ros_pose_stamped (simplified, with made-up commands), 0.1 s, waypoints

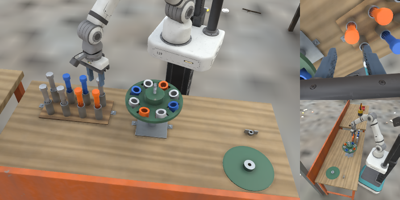R 567 -160 232, 0 0 -100, -16 -99 0, 45. Base. Camera 1255 348 992, -65 -25 -72, -41 91 4
pose: {position: {x: 0.5666, y: -0.1600, z: 0.2322}, orientation: {x: -0.997, y: 0.082, z: 0.001, w: 0.001}}
gripper: {position: 0.0451}
base: {forward: 0.0000, left: 0.0000, turn_left: 0.000}

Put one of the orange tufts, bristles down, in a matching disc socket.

pose: {position: {x: 0.5729, y: -0.1646, z: 0.1959}, orientation: {x: -0.997, y: 0.078, z: 0.001, w: 0.002}}
base: {forward: -0.0001, left: 0.0000, turn_left: 0.000}
